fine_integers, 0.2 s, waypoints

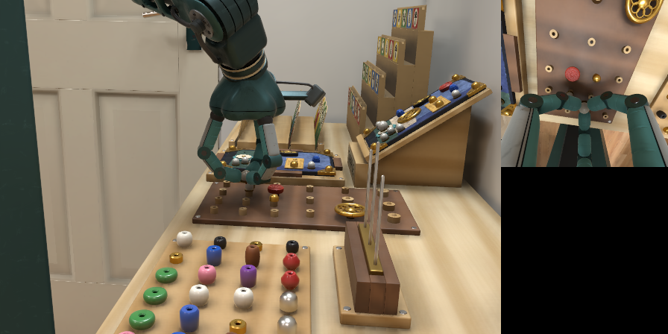R 194 -143 29, 0 0 -100, -77 -63 0, 12, tips 0 -14 136, 12 7 136, -13 7 136. Base. Camera -110 -777 248, 42 86 -27, 90 -44 2
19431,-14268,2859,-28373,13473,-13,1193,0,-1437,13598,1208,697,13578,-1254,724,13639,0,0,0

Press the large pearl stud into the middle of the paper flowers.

21210,-10088,3853,-29845,9784,-12,0,0,-1249,13490,1049,621,13449,-920,562,13464,3,1,-1
